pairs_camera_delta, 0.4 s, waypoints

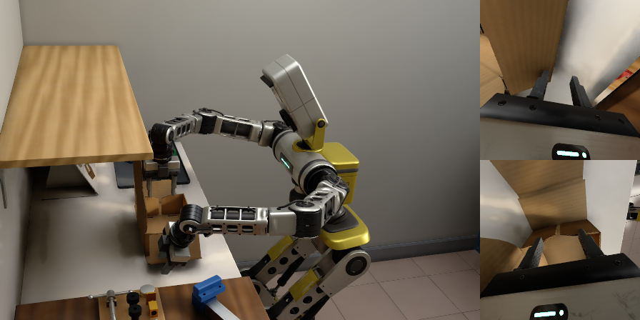R -260 107 1814, -7 91 42, 96 -5 27, 67. L -211 286 1527, -42 65 63, 23 75 -62, 41. Base. Camera 1779, 7 -90 -43

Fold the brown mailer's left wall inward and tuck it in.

R: position x=+2 y=+15 z=+7 rotation rx=+0.6 ry=-0.1 rz=+0.1 grip=-1 | L: position x=-8 y=-35 z=+15 rotation rx=+11.9 ry=-0.5 rz=+3.4 grip=+29 | base forward=+0 left=+0 turn_left=+0.0
